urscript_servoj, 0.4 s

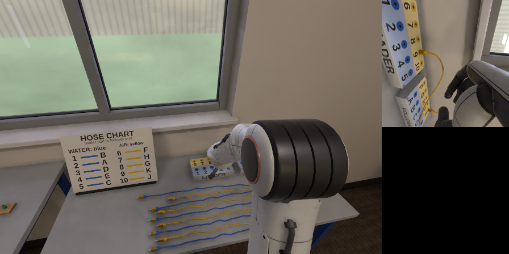R joints 7 12 126 -127 36 62, 634 -226 164, 12 -80 -59, 99 14 0, 10, tips 25 44 154, 25 89 156, 9 62 105, -14 57 94, -30 55 84. Torso joints 469. Base. Camera 29 140 774, 82 -15 -56, -18 -98 0
servoj([0.1290, 0.2116, 2.1941, -2.2176, 0.6301, 1.0873])
rq_move(236)
set_thumb([0.025, 0.044, 0.154])
set_index([0.025, 0.089, 0.156])
set_middle([0.009, 0.062, 0.105])
set_ring([-0.014, 0.057, 0.094])
set_little([-0.030, 0.055, 0.084])
set_torso([0.469])
set_base([0.000, 0.000, 0.0000])

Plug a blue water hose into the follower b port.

servoj([0.1661, 0.1947, 2.2070, -2.2323, 0.6118, 1.1187])
rq_move(237)
set_thumb([0.025, 0.044, 0.155])
set_ring([-0.014, 0.057, 0.093])
set_little([-0.030, 0.056, 0.084])
set_base([0.000, 0.000, -0.0001])
